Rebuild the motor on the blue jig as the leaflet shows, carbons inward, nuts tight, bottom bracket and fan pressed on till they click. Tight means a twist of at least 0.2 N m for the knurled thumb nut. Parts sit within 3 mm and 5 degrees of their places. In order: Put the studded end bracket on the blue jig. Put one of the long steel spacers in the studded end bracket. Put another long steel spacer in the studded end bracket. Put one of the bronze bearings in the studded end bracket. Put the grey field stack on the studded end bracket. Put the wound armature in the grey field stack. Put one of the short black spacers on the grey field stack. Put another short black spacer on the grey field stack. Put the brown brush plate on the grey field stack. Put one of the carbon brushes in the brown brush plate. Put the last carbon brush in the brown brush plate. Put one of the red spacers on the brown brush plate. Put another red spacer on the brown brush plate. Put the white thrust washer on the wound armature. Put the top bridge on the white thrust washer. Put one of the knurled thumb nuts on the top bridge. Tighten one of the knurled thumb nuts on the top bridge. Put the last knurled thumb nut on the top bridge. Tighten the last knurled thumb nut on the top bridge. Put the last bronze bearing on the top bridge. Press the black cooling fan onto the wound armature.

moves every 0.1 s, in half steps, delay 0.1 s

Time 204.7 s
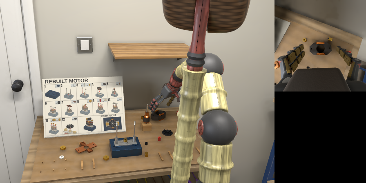C523 R548665594472588537580500561120e572564471

hold
R500512500500500500492
R499530502
R499548502500502500500
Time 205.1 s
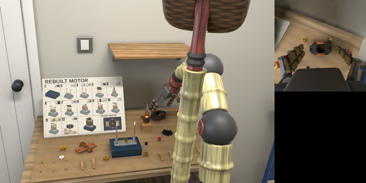C523 R548667594472588537579500561120e572565471

R499550502
R498542499
R500524497500500500476
R500506497
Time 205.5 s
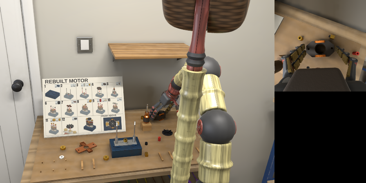C523 R548678595472588537580500560111e571568475

R500498497
hold
hold
hold
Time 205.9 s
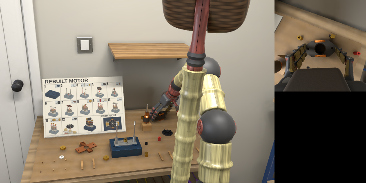C523 R548678595472588537580500560101e571569476

R500494497
R498480496503500500500
R496458495506500502500
R490418487515504504500
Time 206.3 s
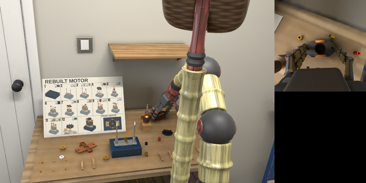C523 R548678595472588538580500560101e571569475

R482388477521510506500
R471374461516514505500
R463380450508516503500
R455390439502516504500
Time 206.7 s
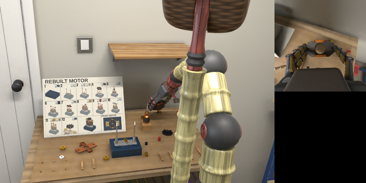C523 R542653587474582551586495551101e570556455

R451402429500516503500
R449416412496516502500
R447432401494516501500
R443454393494516501500
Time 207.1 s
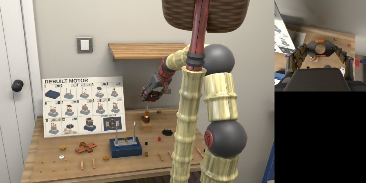C523 R532637572478582553591497542101e568550440

R441472389492516501500
R439484387490516500500
R436490388490516500500
R435494389490516500500
